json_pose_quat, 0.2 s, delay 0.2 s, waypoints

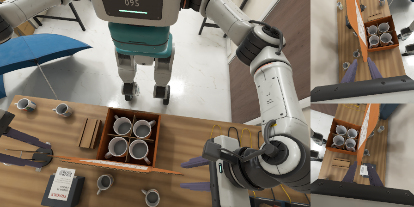R 648 -196 1097, 19 36 -91, 98 -2 19, 40. L 657 220 1099, 18 -37 -91, -98 0 -19, 40. Base. Camera 629 123 1559, -35 -2 -94, -11 99 2
{"right": {"position": [0.648, -0.196, 1.097], "rotation": [0.062, -0.687, -0.695, -0.200], "gripper": 0.040}, "left": {"position": [0.657, 0.220, 1.099], "rotation": [0.068, 0.677, -0.704, 0.201], "gripper": 0.040}, "base": [0.000, 0.000, 0.000]}

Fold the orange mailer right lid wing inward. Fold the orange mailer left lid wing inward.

{"right": {"position": [0.649, -0.188, 1.078], "rotation": [0.064, -0.695, -0.688, -0.201]}, "left": {"position": [0.657, 0.211, 1.079], "rotation": [0.067, 0.683, -0.699, 0.202]}, "base": [0.000, 0.000, -0.001]}
